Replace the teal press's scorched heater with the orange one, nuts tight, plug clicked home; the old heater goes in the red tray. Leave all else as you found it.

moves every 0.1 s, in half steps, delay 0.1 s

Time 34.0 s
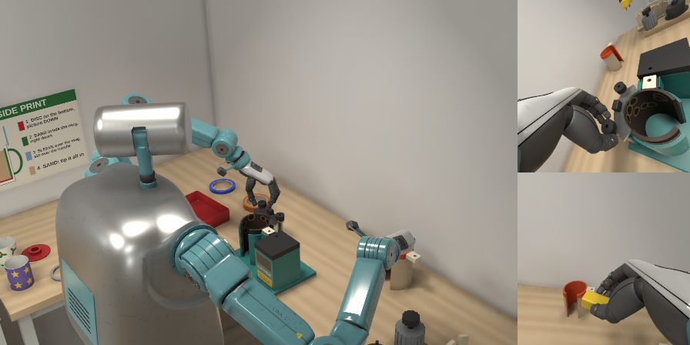C528 R570734574488576564591483538019t515529624i521562625m504563625e521727473 L490753671500600500401500514029t515475624i524431626m507431625e399681683

L500498500500502500500t500496500i500502499m500505500
L498500499500490500500t500501500m500505500
Re499500502 L498502499499466502500t500498499i499503499m500501499e498492499
Re499500502 L499502497499444502500t501491498i499506499m500503498e495508502
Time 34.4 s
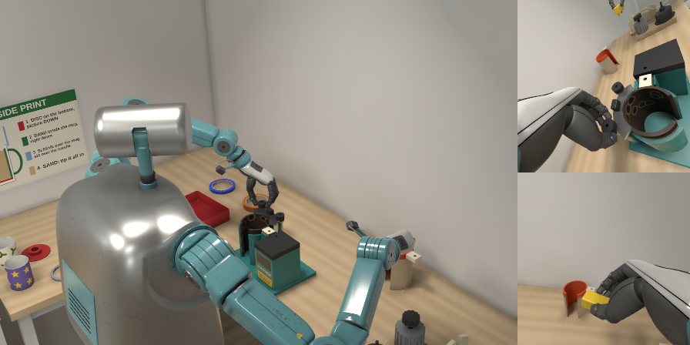C528 R570734574488576564591483538019t515529624i521562625m504563625e521727473 L490753671500600500401500516023t515473625i525435625m506436626e398682683

L498502499500434500500t502485496i498508498m500506497e497522503
L498500499502426501500t503484496i499509498m500507497
L500500500502412501500m500508497
L502500501501402498500
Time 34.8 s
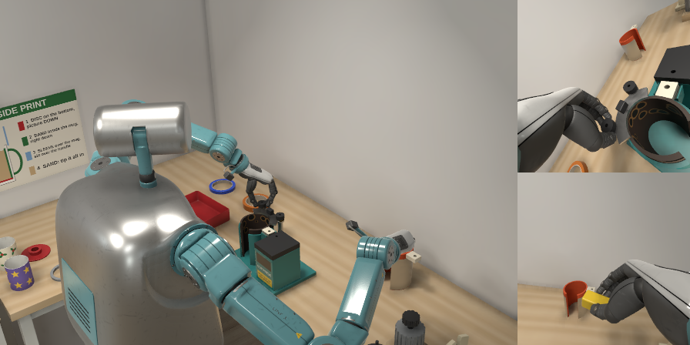C528 R570734574488576564591483538019t515529624i521562625m504563625e521727473 L489753671499600499404499473020t514471624i524435625m507436625e399684683

L502500501501390498500
L502500501502380501500t504485496e599502478
L503500499502374501500
L502500501502372501500e610510459
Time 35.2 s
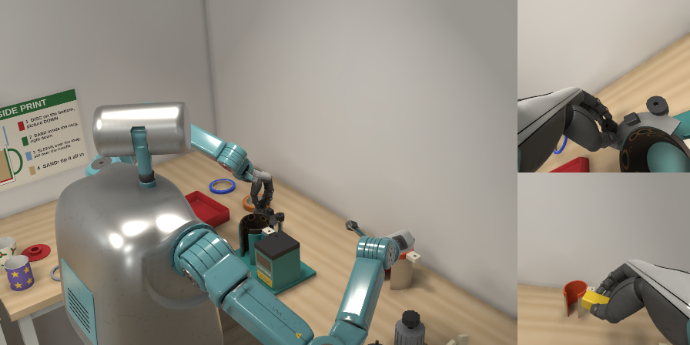C528 R570734574488576564591483538019t515529624i521562625m504563625e521727473 L489754671500600499449499414020t514472624i525437625m507437625e413686681

L502500501502374501500
L502500501504374502500e596492446
L502500501501374503500e588466438
L502500501502382501500t504488497i498505499m499504499e573472443
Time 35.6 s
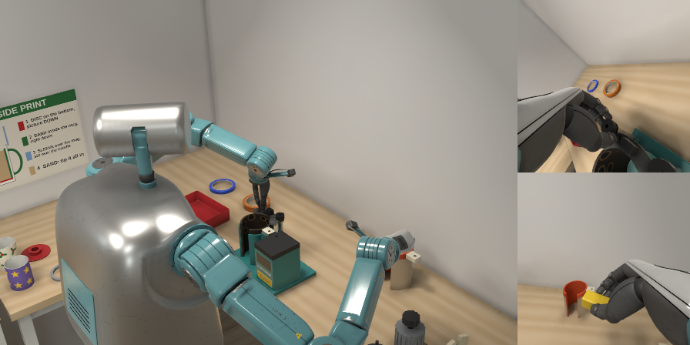C528 R570734574488576564591483538019t515529624i521562625m504563625e521727473 L489754670500600499536499407020t513472624i525437625m507438625e433687672

L502498501502424501500t501496499i499502499m500501499
L503500503502470501500t500501500i501500500m501500500
L501500503t500501500i501499500m501499500
L501500503501506498500t501502500i500498500m500499500
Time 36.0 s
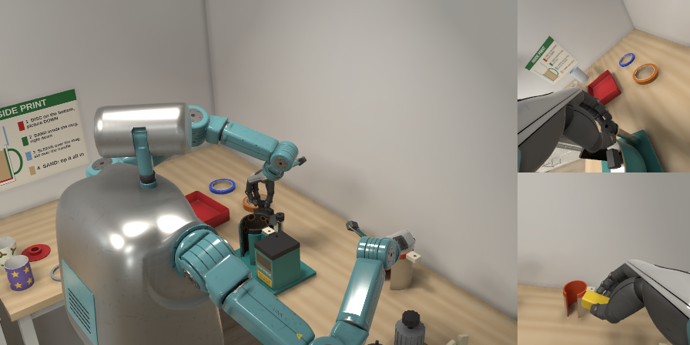C528 R570734574488576564591483538019t515529624i521562625m504563625e521727473 L489753670499600499580500440022t512473624i525436625m507436625e443684664

L501500503501548498500t501502500i500497500m500498500e482478512
L501500503500594500500t501504500i500496500m500496499
L500498500500620500500
L498500499500624500500t501501500i500497500e430464539
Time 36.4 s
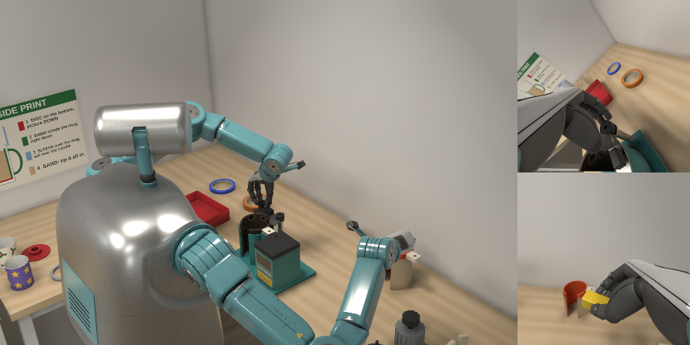C528 R570734574488576564591483538019t515529624i521562625m504563625e521727473 L490753671500600500556500417028t513476624i525433626m507434625e439680667

L498500499500624500500t501499500i499498500m500499501
L499500497500624500500m499499501
L499500497498624499500t501499500
L500500500497622501500
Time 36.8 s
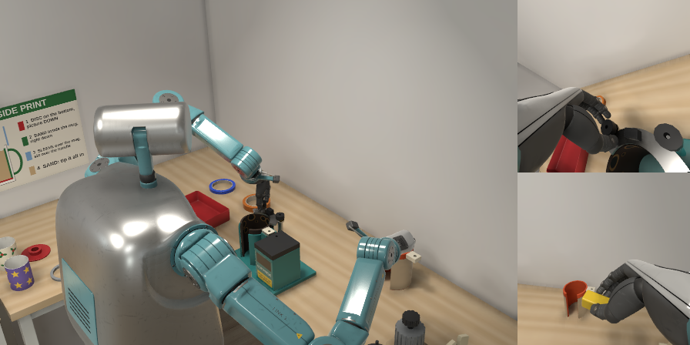C528 R570734574487576564591483538019t515529624i521562625m504563625e521727473 L490753671500600500470500405032t514477624i524430626m507431625e422675676

L499500502500612500500
L499500502500602500500
L499500502498590499500
L501500503498576499500
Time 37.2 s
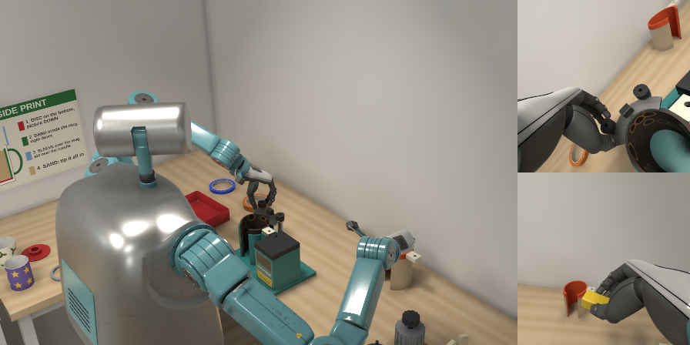C528 R570734574487576564591483538019t515529624i521562625m504563625e521727473 L489754670499600500410499457032t515477624i524430626m506431625e403677681

L503500503498564499500
L503500503500560500500e491518505
L502498501501552498500t500496500i500505500m500505500e488540508
L498500499499532497500t500495500i500506500
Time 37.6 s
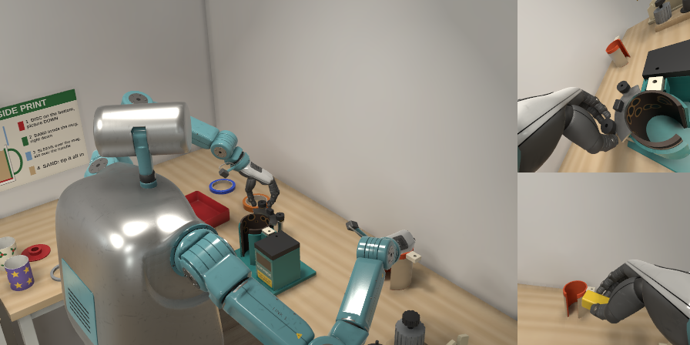C528 R570734574488576564591483538019t515529624i521562625m504563625e521727473 L490753671499600500400499505032t515477624i524430626m506431625e400678682

Lt500495500i500506500m500505500
L500500500t500496500m500505500
L500502500501490503500t500498499m500501499
Re500498500 L498502499501466503500t501492498i499505498m500503498e501492498
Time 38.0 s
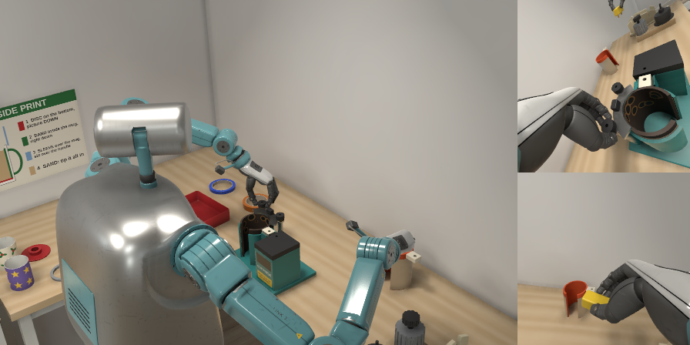C528 R570734574488576564591483538019t515529624i521562625m504563625e521727473 L490753671500600499402501519023t515473625i524435626m506436626e398682683

L499502497499444502500t502486496i498508497m500505497e496510500
L498500499500436500500t502485496i498508497m500507497e494526504
L500500500500426500500i499508498
L502500501503412499500t503486496m500507498
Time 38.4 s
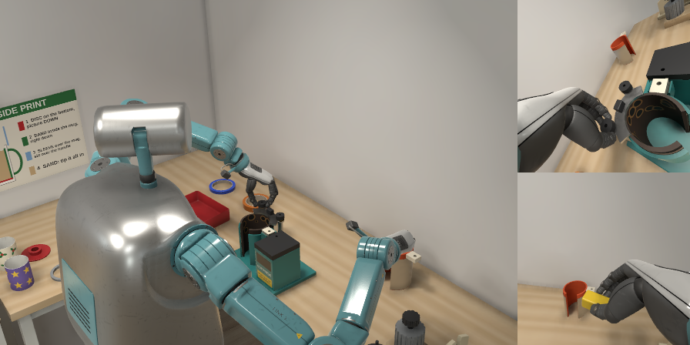C528 R570734574488576564591483538019t515529624i521562625m504563625e521727473 L489754670499600499401499486020t514471624i524436625m506436625e398684683

L502500501503402499500
L502500501501390498500i498508498e578496486
L501500503500380500500
L501500503500374500500
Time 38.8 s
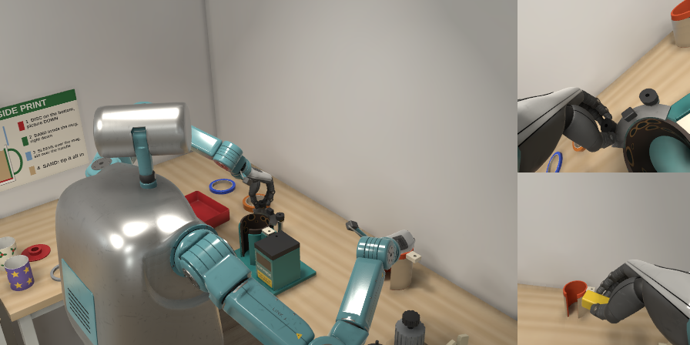C528 R570734574488576564591483538019t515529624i521562625m504563625e521727473 L489754670500600500432499427020t514472624i525437625m506437625e408685682

L501500503500374500500e607512460
L499496502502374501500
L500494500501374503500t504484496i499506498e593490447
L500492500499374502500e588464438
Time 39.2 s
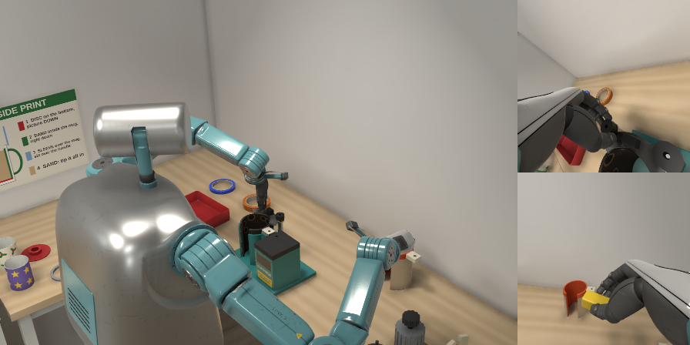C528 R570734574488576564591483538019t515529624i521562625m504563625e521727473 L489753671500600500514500401020t513473624i524437625m506437625e428688675

L500490500500382500500e572458440
L502490501500424500500e544476460
L501490503500468500500e516488483
hold
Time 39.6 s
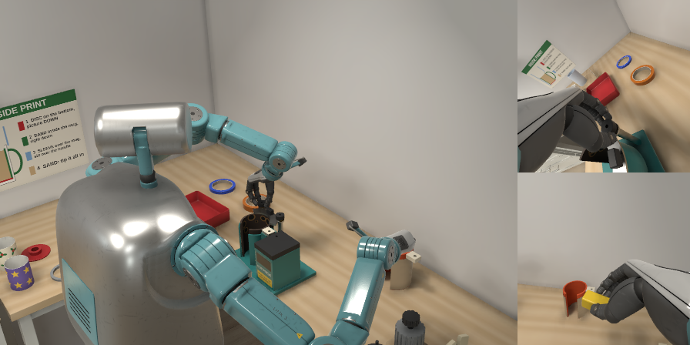C528 R570734574488576564591483538019t515529624i521562625m504563625e521727473 L489753670499600500579500438020t514472624i524437625m506437625e443682664

hold
hold
L501498503t502492498i499504499m500503499
L501502503501508498500t499500500i500500501m500501500
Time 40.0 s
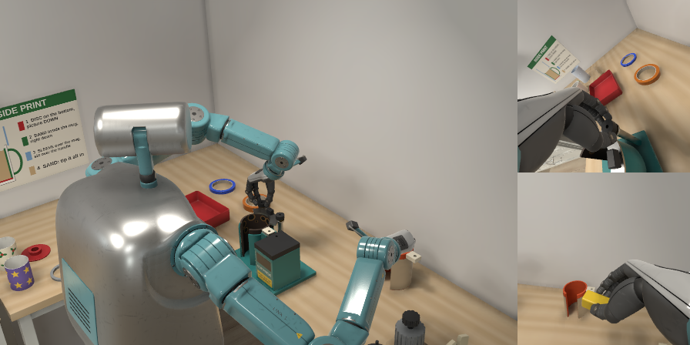C528 R570734574488576564591483538019t515529624i521562625m504563625e521727473 L489753670499600500581500441020t514472624i524437625m506437625e443682663

L501502503501548498500t500501500i500499500m500499500
L501502503498594499500t500501500i500498500m500498500
L499502502498620499500t501501500i500497500m500497500e440460537
L498502499498626499500t500502500i500497500m500497500
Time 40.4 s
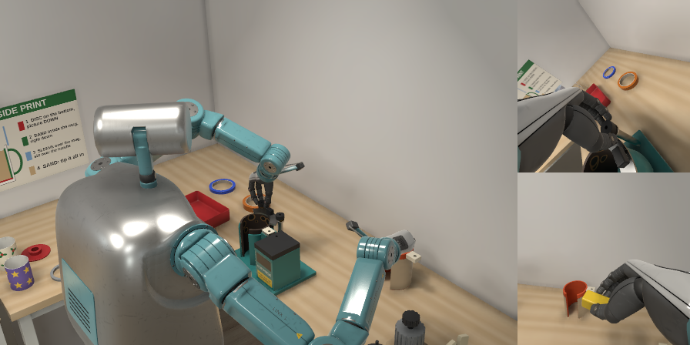C528 R570734574487576564591483538019t515529624i521562625m504563625e521727473 L490753671500600500548500412025t514475625i524435626m506435626e439679666

L498500499497626501500t500503500i500497500m500497500e416470542
L498500499497626501500
Rt500517495m501494498 L499500497498624499500t500501500i500498500m500498500e391512548
L499502497498622499500t500499500
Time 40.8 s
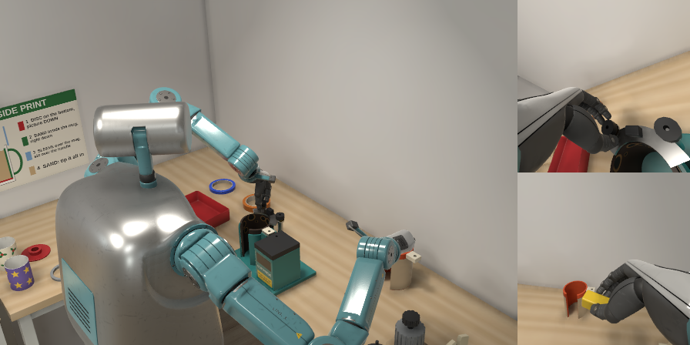C528 R570734574487576564591483538019t515529624i521562625m504563625e521727473 L489753671499600500461499408031t514478625i524432626m506432626e422673675

L500500500500614500500t501499500i500499500
L499500502498604499500e428502514
L500500500498592499500
L501498503499576497500t500499500
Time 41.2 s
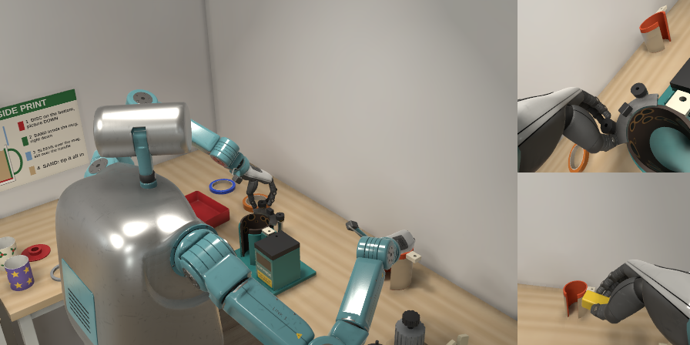C528 R570734574487576564591483538019t515529624i521562625m504563626e521727473 L489753670499600500407499463032t515477625i524431626m506430626e404676681

L501498503499564497500
L501500503498558499500e491516505
L502500501500552500500t500496500i500505500m500505500e489538510
L500500500500532500500t500494500i500506500m500506500
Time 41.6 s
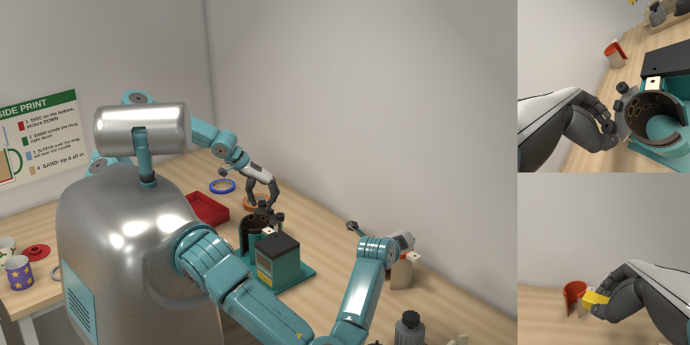C528 R570733574488576564591483538019t515529624i521562625m504563626e521727473 L490753671500600500400500508030t515476625i524431626m506431626e400676682

L500502500500514500500i500506500m500506500
L500500500500502500500t500498500i499502500m500506500
L500500500500490500500t500497499i499503499m500502499
L498500499500468500500t501491498i499505499m500503498e498492499
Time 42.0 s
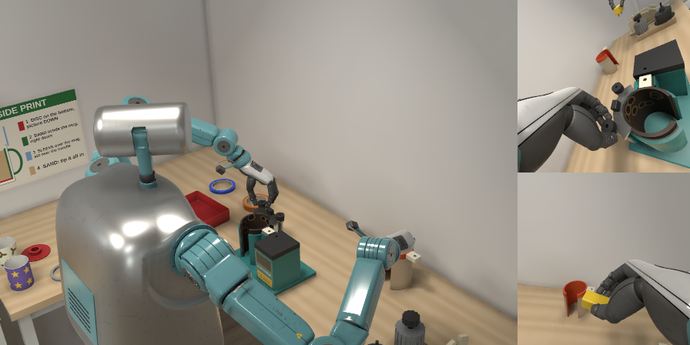C528 R570734574488576564591483538019t515529624i521562625m504563626e521727473 L490753671500600500401500517022t515473625i524435626m506437626e399681682

L498502499500448500500t501487496i499507498m500505497e495504502
Re501504503 L498500499500438500500e494524504
Re499496497 L500500500500430500500t502487497i499508498m499507498e502538505
L499500502500414500500t503486496i499508497m499508497
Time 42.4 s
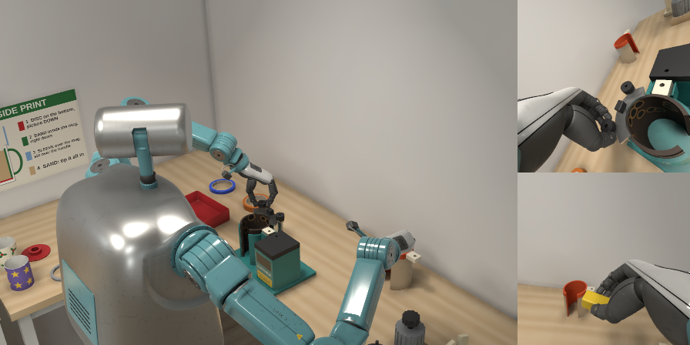C528 R570734574487576564591483538019t515529624i521562625m504563626e521728473 L489753670499600500402499481020t514471624i524436626m507436625e398682683

Rt502517494 L500500500500400500500t503484496i498509497
L502500501502388501500t502485496
L502498501502380501500e599502478
L501498503502376501500
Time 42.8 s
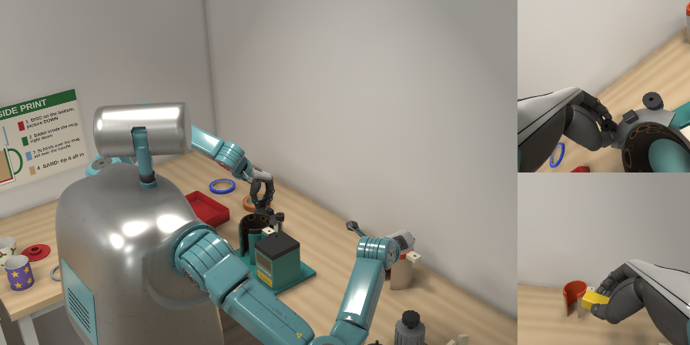C528 R570734574488576564591483538019t515529624i521563625m504563626e521727473 L489753670499600499440499420020t515471624i524436625m506437625e407686682

L501498503502374501500e607508460
L499498502500374500500e598506456
L500496500500374500500e593482447
L500494500501374503500e586464439
